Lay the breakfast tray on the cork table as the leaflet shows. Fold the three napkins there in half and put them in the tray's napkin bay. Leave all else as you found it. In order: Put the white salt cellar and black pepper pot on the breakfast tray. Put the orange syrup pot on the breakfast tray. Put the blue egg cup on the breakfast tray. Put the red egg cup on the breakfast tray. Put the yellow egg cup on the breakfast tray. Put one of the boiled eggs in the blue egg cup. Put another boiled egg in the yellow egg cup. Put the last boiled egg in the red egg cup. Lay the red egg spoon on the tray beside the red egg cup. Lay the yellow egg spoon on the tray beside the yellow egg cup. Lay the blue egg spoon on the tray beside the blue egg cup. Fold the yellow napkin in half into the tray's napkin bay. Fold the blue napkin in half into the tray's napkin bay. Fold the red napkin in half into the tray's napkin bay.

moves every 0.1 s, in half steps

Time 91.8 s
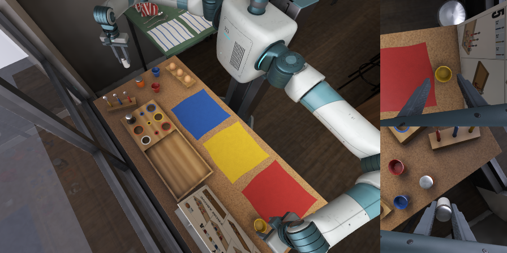C565 R410685443500600500400500510035e437632523 L579694236500600500423500436066e651623281

hold
L501500502
hold
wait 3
L498496504
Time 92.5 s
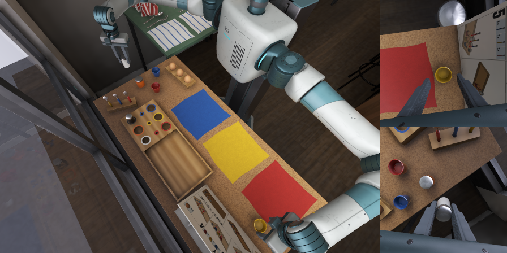C565 R410685443500600500400500510035e437632523 L579695235500600500423500436066e651623281

hold
L498496504
hold
hold
R504498499
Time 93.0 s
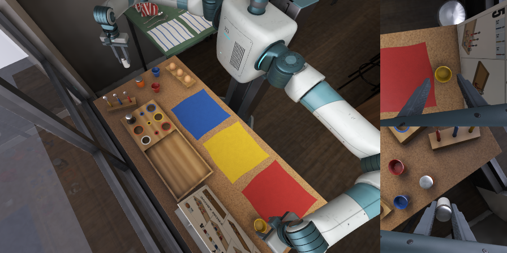C565 R410685443500600500400500510035e437632523 L579695236500600500423500436066e651623281

R508498494
R515496483
R521496471
R531496459
